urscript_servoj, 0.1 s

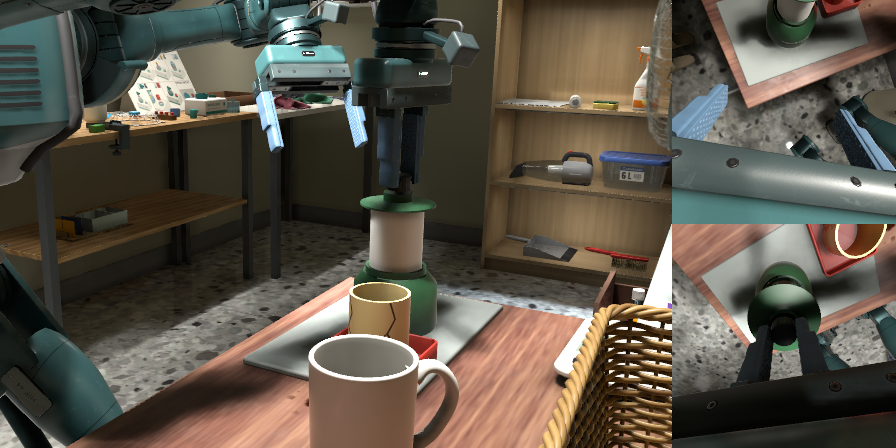R joints 105 4 -99 62 -73 90 -92, 530 13 179, 0 0 -100, -52 -85 0, 25. L joints 105 62 -92 128 93 -66 19, 411 146 195, 32 -38 -87, -76 -65 0, 109. Torso joints 291. Camera 618 -770 318, -19 95 -24, 98 20 2
servoj([1.8263, 0.0614, -1.7294, 1.0752, -1.2745, 1.5707, -1.6015]) # right
rq_move(197) # right
servoj([1.8270, 1.0749, -1.5986, 2.2394, 1.6253, -1.1574, 0.3316]) # left
rq_move(2) # left
set_torso([0.291])

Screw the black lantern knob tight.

servoj([1.8434, 0.0603, -1.7605, 1.0779, -1.2451, 1.5503, -1.0639]) # right
rq_move(210) # right
servoj([1.8259, 1.0754, -1.5995, 2.2398, 1.6239, -1.1566, 0.3317]) # left
